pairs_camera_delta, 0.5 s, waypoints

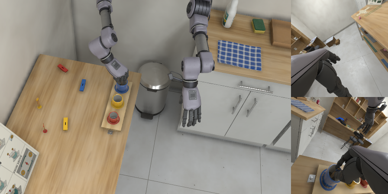R -119 -89 1726, 3 58 82, 84 43 -33, 0, tips 15 35 124, 21 57 126, 5 44 64, -12 42 57, -28 40 52. L 167 70 1508, -10 57 81, -15 -82 56, 96, tips 15 12 123, 26 -105 124, 5 -106 125, -16 -106 122, -40 -102 103. Base. Camera 1452, 10 -57 -81

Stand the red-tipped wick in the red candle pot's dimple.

R: position x=+5 y=-30 z=-43 rotation rx=+0.0 ry=+0.0 rz=-0.1 grip=+7 thumb thumb_x=+1 thumb_y=-5 thumb_z=+0 index index_x=+1 index_y=+6 index_z=+0 middle middle_x=+0 middle_y=+0 middle_z=+10 ring ring_x=+0 ring_y=-3 ring_z=+8 little little_x=+1 little_y=-3 little_z=+7 | L: position x=+0 y=+0 z=+0 | base forward=+0 left=+0 turn_left=+0.0
